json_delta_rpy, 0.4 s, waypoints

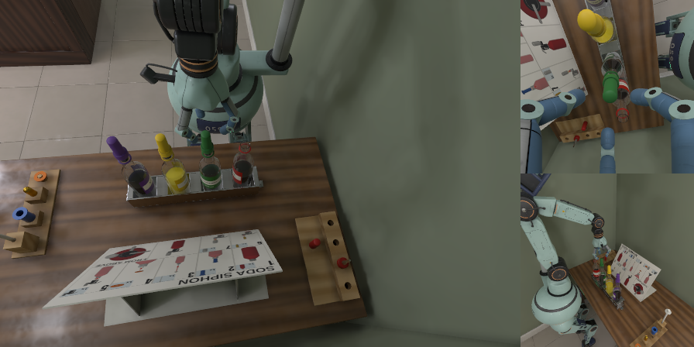R 270 -29 342, 6 0 -100, -72 69 -5, 58, tips 0 -37 146, 33 20 146, -30 18 146. Base. Camera 613 -6 811, -43 15 -89, 12 99 10

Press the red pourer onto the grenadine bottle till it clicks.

{"arm": {"position": {"x": 29.6, "y": 36.5, "z": 11.9}, "rotation": {"roll": -1.0, "pitch": -13.8, "yaw": 8.2}, "thumb": {"thumb_x": 0.0, "thumb_y": 0.2, "thumb_z": 0.9}, "index": {"index_x": -0.5, "index_y": -1.1, "index_z": 0.3}, "middle": {"middle_x": -1.6, "middle_y": 0.5, "middle_z": 0.3}}, "base": {"forward": -0.1, "left": 0.0, "turn_left": 0.0}}
